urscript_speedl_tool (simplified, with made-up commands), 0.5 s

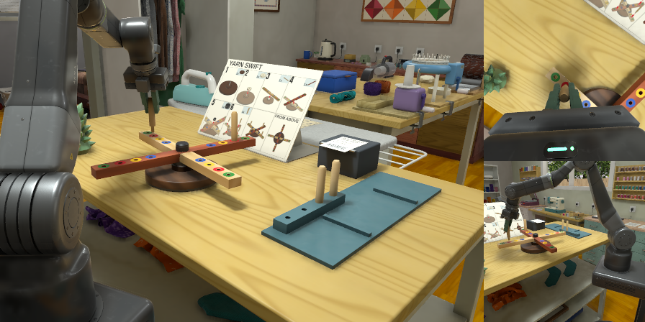R -254 259 1172, 4 94 34, 99 0 -10, 16. Base. Camera 1399, 1 33 94, 100 -2 0

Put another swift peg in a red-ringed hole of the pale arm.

speedl(in_tool([-0.002, 0.002, 0.016, 0.00, 0.00, 0.00]), a=5)
rq_move(236)
set_base([0.000, 0.000, 0.000])
